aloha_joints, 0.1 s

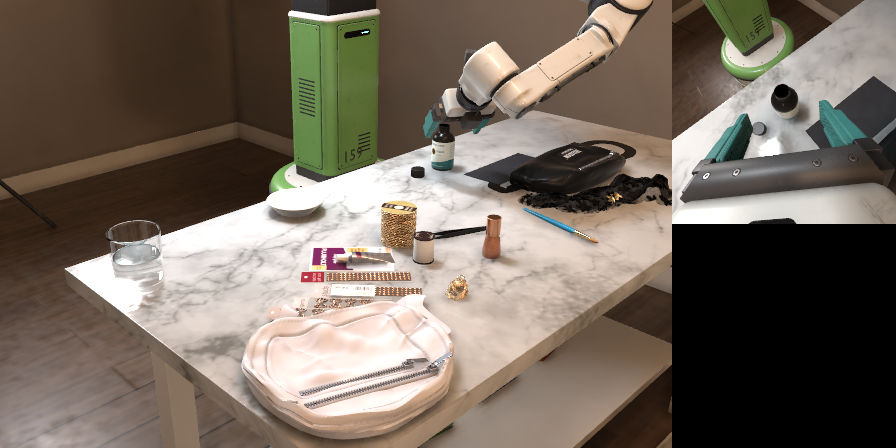R joints -23 59 124 105 -91 -91 -62, 415 -140 766, -63 36 -69, 50 87 0, 94. Torso joints 419. Camera 1327 -1315 1209, -67 62 -41, 68 73 -1
[-0.397, 1.028, 2.161, 1.836, -1.593, -1.585, -1.085, 1.00, 0.419]

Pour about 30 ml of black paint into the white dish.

[-0.396, 1.027, 2.162, 1.833, -1.592, -1.585, -1.083, 1.00, 0.419]
